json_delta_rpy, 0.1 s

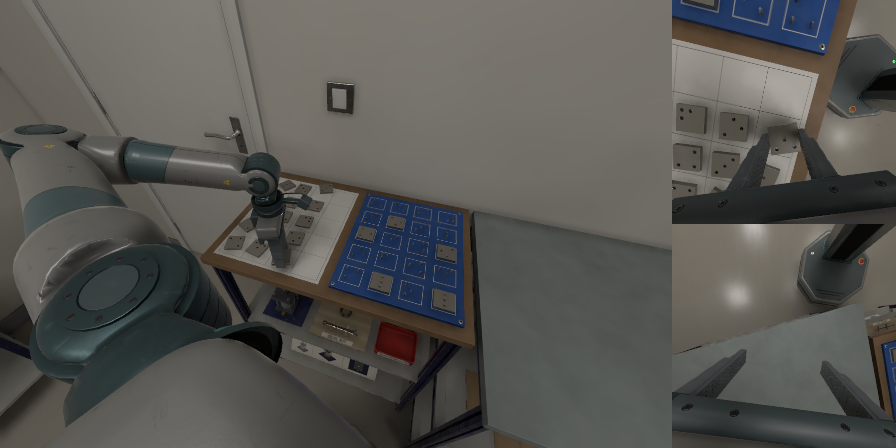R 519 -343 252, 0 0 -100, 0 100 0, 128. L 323 466 34, 0 0 -100, -69 -72 0, 49. Base. Head 44 44. Camera 112 58 580, 52 49 -70, 69 -72 0

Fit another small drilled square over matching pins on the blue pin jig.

{"left": {"position": {"x": 9.0, "y": -12.1, "z": 5.7}, "rotation": {"roll": -0.1, "pitch": 0.0, "yaw": -4.1}, "grip": 0.32}}
